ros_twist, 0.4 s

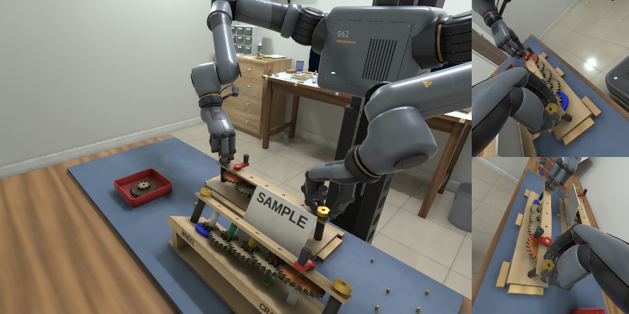R 505 -160 910, 0 -1 -100, 35 94 -1, 17, tips 17 29 123, 25 64 125, 6 63 124, -14 43 56. L 500 155 911, 1 -1 -100, 11 99 0, 17, tips 17 -30 123, 25 -62 124, 6 -65 124, -14 -43 57. Camera 959 362 1260, -62 -64 -45, -73 68 3

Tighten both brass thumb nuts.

right_twist: {linear: {x: -0.004, y: 0.005, z: 0.001}, angular: {x: 0.03, y: 0.02, z: -0.74}}
right_gripper: {position: 0.003}
right_thumb: {thumb_x: 0.000, thumb_y: 0.000, thumb_z: 0.000}
right_index: {index_x: 0.000, index_y: 0.000, index_z: 0.000}
right_middle: {middle_x: 0.000, middle_y: 0.000, middle_z: 0.000}
right_ring: {ring_x: 0.000, ring_y: 0.000, ring_z: 0.000}
left_twist: {linear: {x: 0.001, y: -0.001, z: -0.002}, angular: {x: 0.00, y: 0.00, z: -0.75}}
left_gripper: {position: 0.002}
left_thumb: {thumb_x: 0.000, thumb_y: 0.000, thumb_z: 0.000}
left_index: {index_x: 0.000, index_y: 0.000, index_z: 0.000}
left_middle: {middle_x: 0.000, middle_y: 0.000, middle_z: 0.000}
left_ring: {ring_x: 0.000, ring_y: 0.000, ring_z: 0.000}
